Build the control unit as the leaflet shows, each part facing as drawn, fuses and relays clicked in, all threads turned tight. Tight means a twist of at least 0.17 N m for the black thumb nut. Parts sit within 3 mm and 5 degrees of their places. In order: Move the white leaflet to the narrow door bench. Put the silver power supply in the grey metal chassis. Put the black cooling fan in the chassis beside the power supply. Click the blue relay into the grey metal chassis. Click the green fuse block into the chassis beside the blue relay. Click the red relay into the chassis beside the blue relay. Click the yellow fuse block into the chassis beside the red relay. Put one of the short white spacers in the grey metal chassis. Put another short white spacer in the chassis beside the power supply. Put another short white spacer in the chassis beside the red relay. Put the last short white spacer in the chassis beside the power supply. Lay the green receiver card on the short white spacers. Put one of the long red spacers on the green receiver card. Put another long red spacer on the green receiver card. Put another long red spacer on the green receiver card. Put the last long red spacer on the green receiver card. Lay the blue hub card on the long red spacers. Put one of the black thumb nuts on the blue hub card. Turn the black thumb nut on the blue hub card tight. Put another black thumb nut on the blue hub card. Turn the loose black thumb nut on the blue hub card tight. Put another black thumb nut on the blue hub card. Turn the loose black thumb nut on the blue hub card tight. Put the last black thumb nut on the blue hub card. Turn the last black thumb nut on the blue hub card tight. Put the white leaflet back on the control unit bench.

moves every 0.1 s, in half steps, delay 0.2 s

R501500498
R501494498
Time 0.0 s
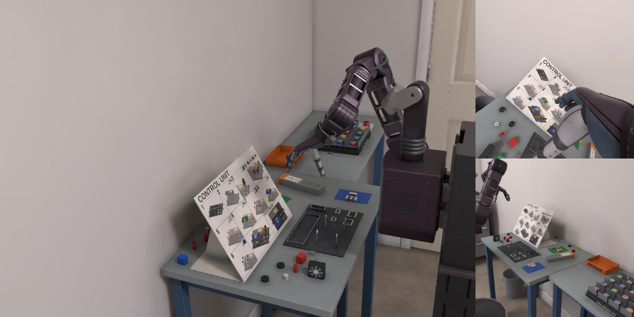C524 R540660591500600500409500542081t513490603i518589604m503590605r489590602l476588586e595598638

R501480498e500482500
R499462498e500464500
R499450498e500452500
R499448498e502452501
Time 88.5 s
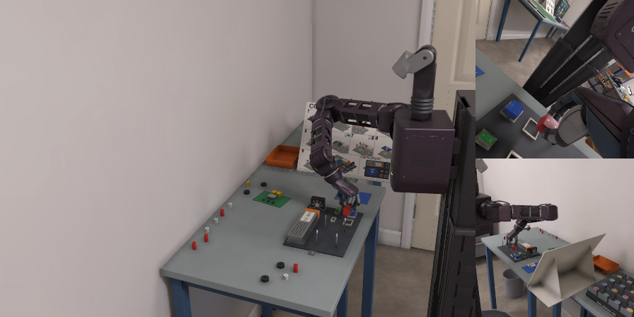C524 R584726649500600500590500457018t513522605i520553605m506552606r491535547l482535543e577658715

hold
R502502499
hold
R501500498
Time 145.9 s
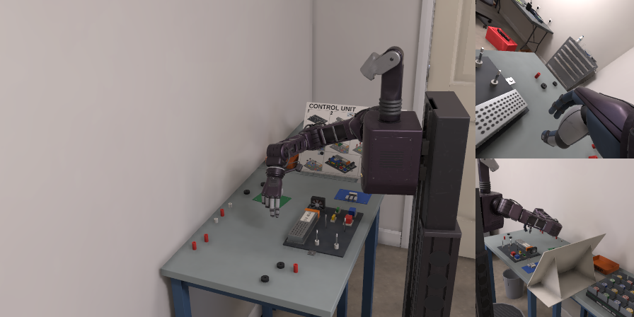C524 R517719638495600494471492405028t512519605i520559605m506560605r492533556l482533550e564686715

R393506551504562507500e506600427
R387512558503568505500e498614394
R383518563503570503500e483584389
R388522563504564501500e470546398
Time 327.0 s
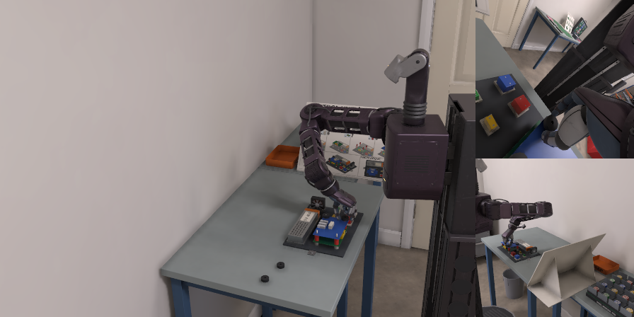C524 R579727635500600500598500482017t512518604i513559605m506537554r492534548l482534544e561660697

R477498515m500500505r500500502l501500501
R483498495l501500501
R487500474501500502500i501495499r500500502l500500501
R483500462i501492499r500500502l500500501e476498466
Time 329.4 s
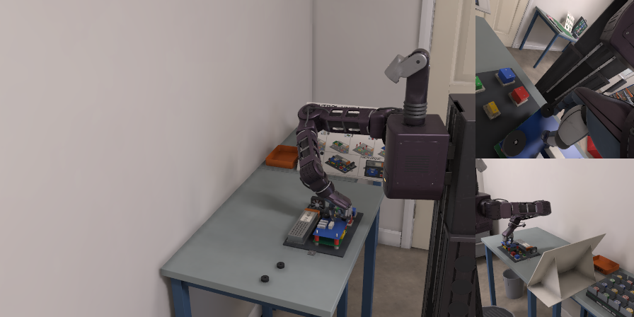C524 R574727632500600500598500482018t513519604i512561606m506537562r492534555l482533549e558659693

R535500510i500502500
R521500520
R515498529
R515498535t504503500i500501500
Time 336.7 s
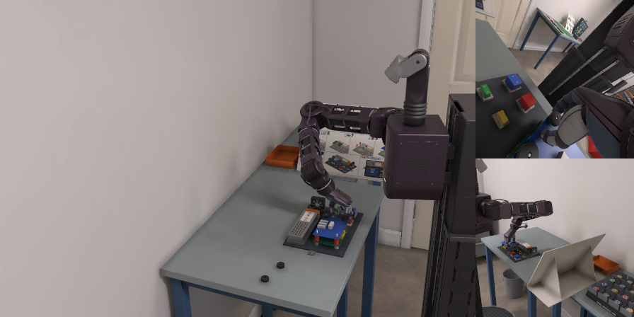C524 R576727637500600500598500482021t513519604i514568606m506537562r492534555l482533549e560657697

R526500482i500490499
R540500497i500497499
R540500505i500502500
R527500516
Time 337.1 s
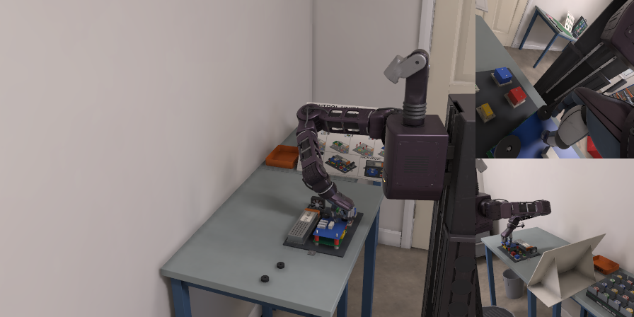C524 R577728631500600500598500482016t513519604i512557605m506537562r492534555l482533549e557658692

R516500525
R514500533
R515500535t505505500e521492529
R498500529t507508500e515488521
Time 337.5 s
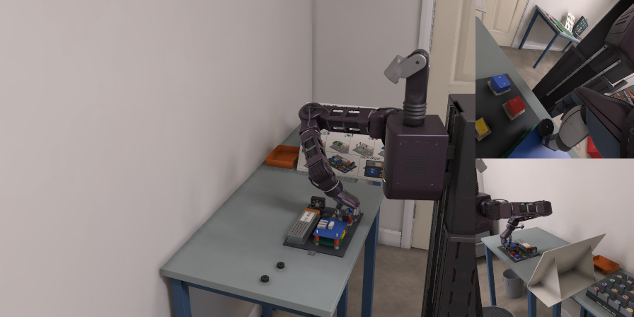C524 R581728635499600500598501482022t508513604i512560605m506537562r492534555l482533549e559658696

R477498516t506510499
R463498500t502505499
R461500489t499500500
R474500481
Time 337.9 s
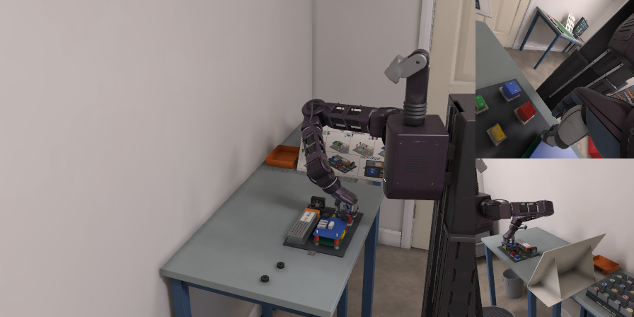C524 R580728640499600500598501482016t514520604i512560605m506537562r492534555l482533549e563657700

R485500471
R485500463t499499500
R484500458i499492499
R501500467i500489499
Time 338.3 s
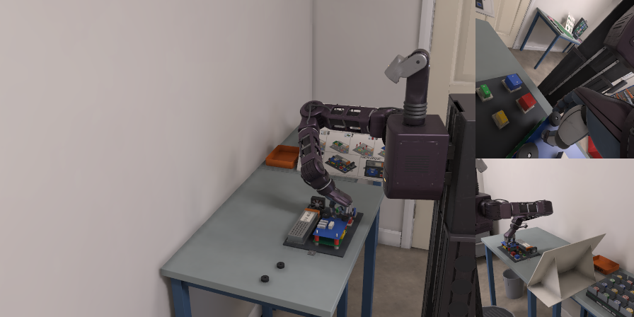C524 R576728637500600500598500482020t513519604i513567606m506537562r492534555l482533549e560657697

R526500482i500490499
R540500497i500498500e500496500
R540500505i500502500
R527500516
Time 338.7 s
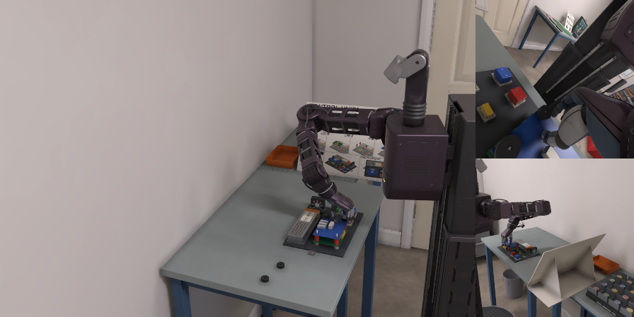C524 R577728631500600500598500482016t512519604i512557605m506537562r492534555l482533549e557658693

R516500525
R514500533t503502500
R515500535t507504500
R500500529t508508500
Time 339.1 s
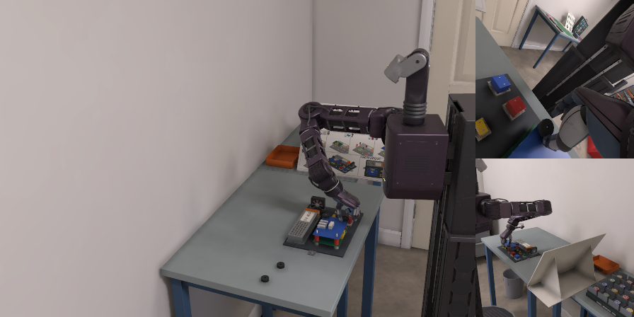C524 R581728635499600500598501482022t507514604i513560605m506537562r492534555l482533549e559657695

R477500516t507510500
R463498500t502504500
R461498489t499500500
R474500481t498498500
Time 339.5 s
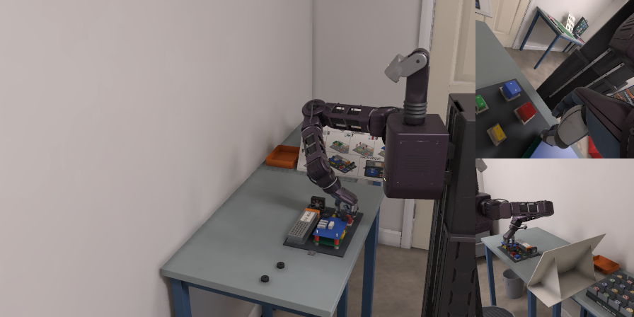C524 R580728640499600500598501482016t515520604i513560605m506537562r492534555l482533549e563657700

R485500471
R485500463t499499500e477500465
R484500458i499493500
R501500467i499490500
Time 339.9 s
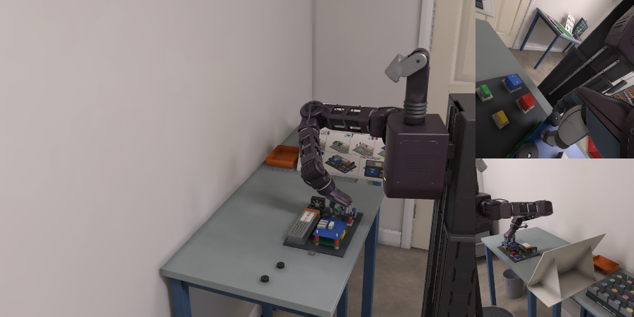C524 R576728637500600500598500482021t513519604i513567606m506537562r492534555l482533549e560657697

R526500482i500490500
R540500497i500497500
R540500507i500501500
R527500516
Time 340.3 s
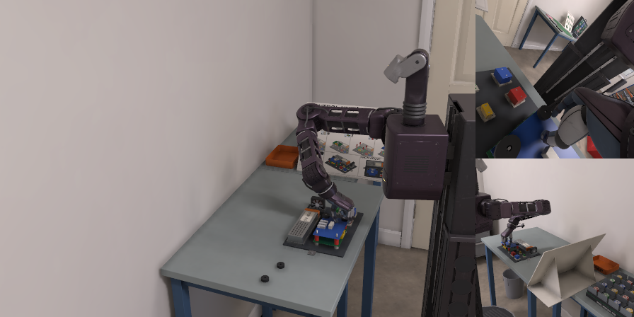C524 R577728631500600500598500482016t513518604i512558606m506537562r492534555l482533549e557658692

R516500525i500502500
R514500533
R515500535t505505500e521488531
R499500527t507509500
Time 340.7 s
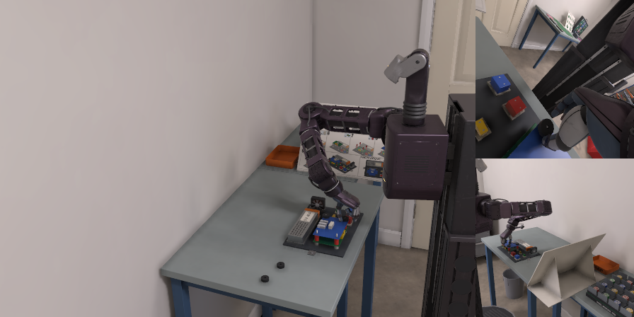C524 R581728635499600500598501482023t508513605i512560606m506537562r492534555l482533549e559658695

R477498515t506510500
R462498502t502504500
R461500491t499500500
R472500480t498498500
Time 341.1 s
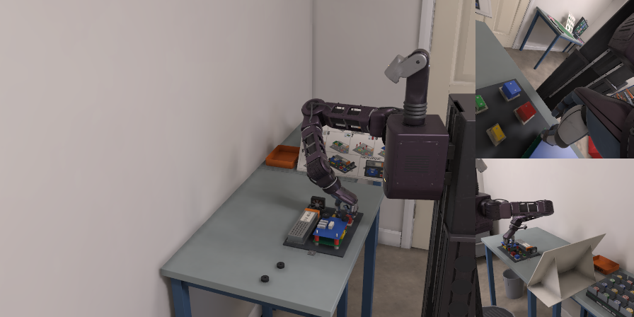C524 R580728640499600500598501482016t515520605i512560606m506537562r492534555l482533549e562656700

R485500471
R486500461
R484500458i499492499
R501500467i500489499
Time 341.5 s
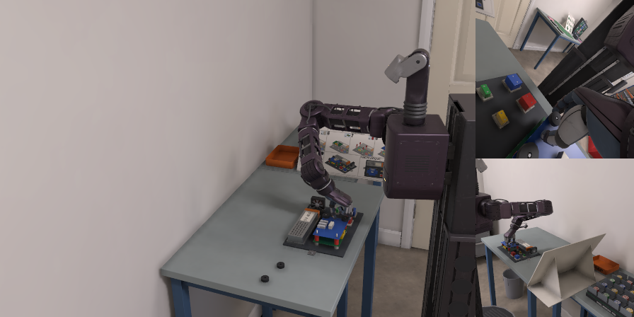C524 R576728637500600500598500482021t513519605i513567606m506537562r492534555l482533549e560657697

R526500482i501490499
R540500497i500498500e500496500
R540500505i500502500
R527500516
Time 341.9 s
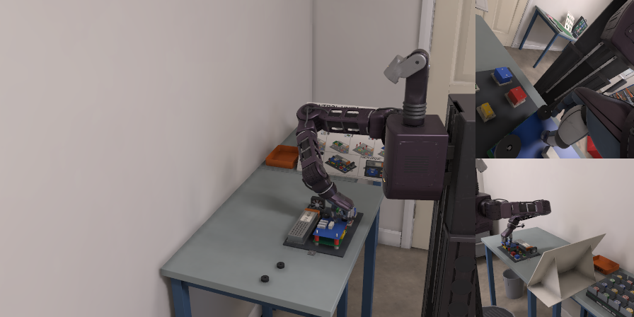C524 R577728631500600500598500482016t513519605i513557605m506537562r492534555l482533549e557658692

R516500525
R514500533
R515500535t506505500
R500500529t507508499
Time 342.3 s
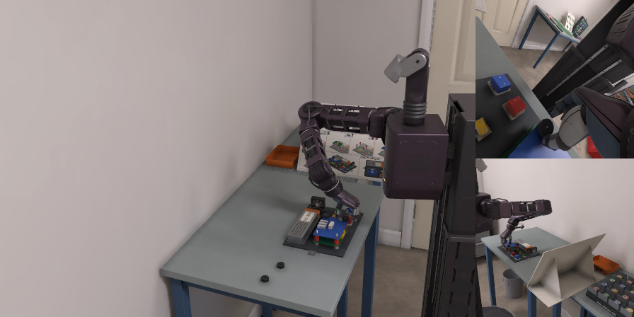C524 R581728635499600500598501482022t507514605i513560605m506537562r492534555l482533549e559657695

R477500516t506510499
R463498500t502504499
R461498489t499500500
R474500481t498498500
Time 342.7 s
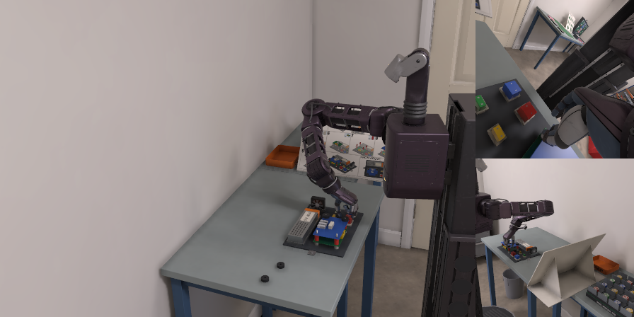C524 R580728640499600500598501482016t514520604i513560605m506537562r492534555l482533549e563656700

R485500471e479500469
R486500461e476496466
R484500458i499493499
R500500469i499490499
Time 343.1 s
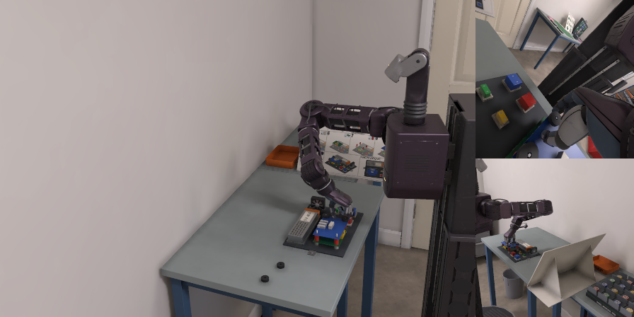C524 R576728636500600500598500482021t513519604i514567606m506537562r492534555l482533549e560657697

R524500482i500490499
R527500493i500498500
Ri500501500
Ri500502500
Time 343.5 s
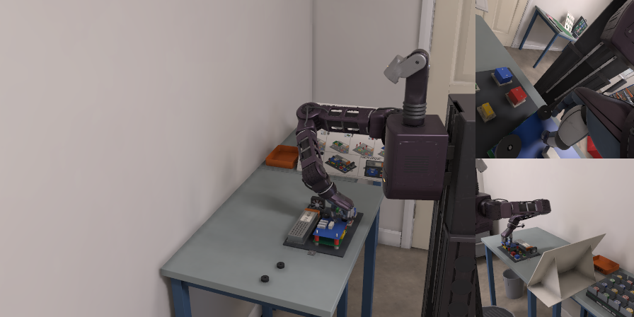C524 R577728631500600500598500482016t513519604i513558605m506537562r492534555l482533549e557657692

hold
Ri500501500
R510500501
R524500502
R528502510
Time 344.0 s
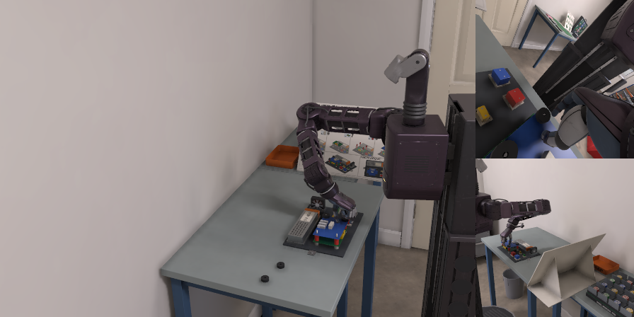C524 R577728631499600500598501482017t513519604i513560605m506537562r492534555l482533549e557657692

R519500520
R514500531
R515500535
R508500533t507506500
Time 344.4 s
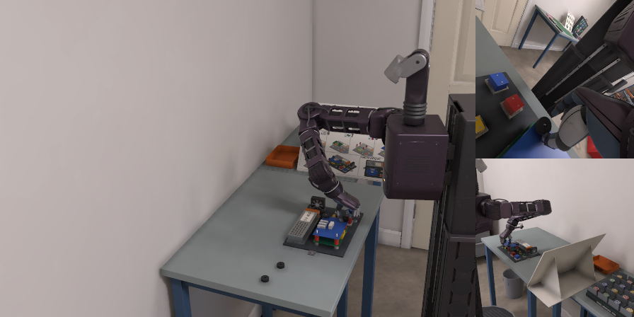C524 R581728633499600500598501482020t509516604i513560605m506537562r492534555l482533549e558657694

R487500523t508510500
R468498510t506510500e502492501
R460498495t501503500e492492490
R467500485t499499500e486496482
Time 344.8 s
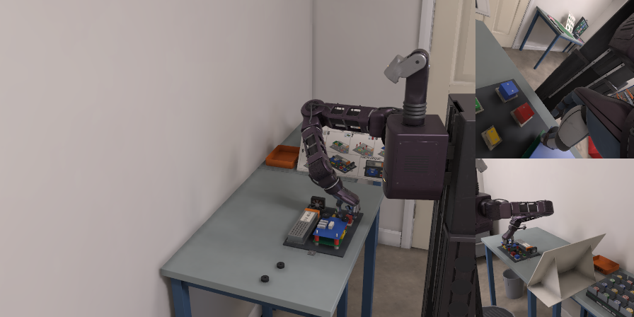C524 R582728639499600500598500482018t513517604i513560605m506537562r492534555l482533549e562657700

R480500474t498497500
R486500467
R484500458i499495500
R492500461
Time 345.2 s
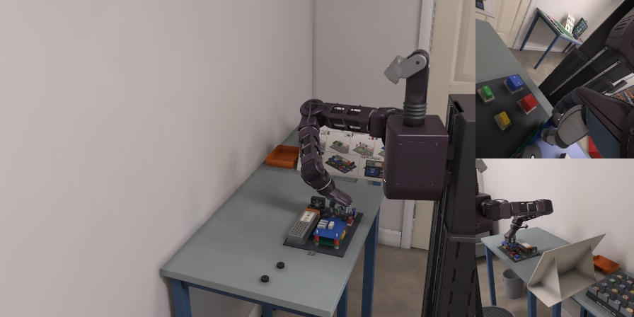C524 R576728638500600500598500482018t514520604i514564606m506537562r492534555l482533549e560656697

R512500472i498488499
R534500491
R543500501i500499500
R534500511i500502500
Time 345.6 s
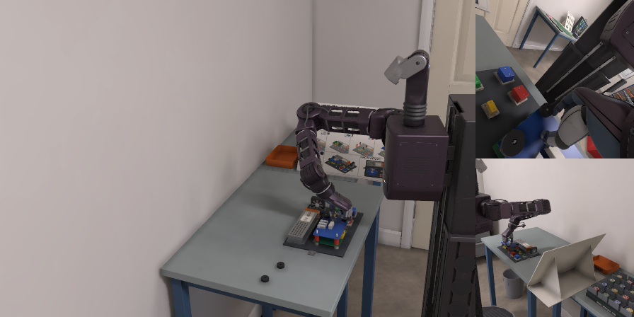C524 R575728631500600500598500482017t513518604i513560605m506537562r492534555l482533549e557657692

R521500520e513494520
R513498528i500502500e518492526
R515500535t504504500e521492529
R507500535t508505500
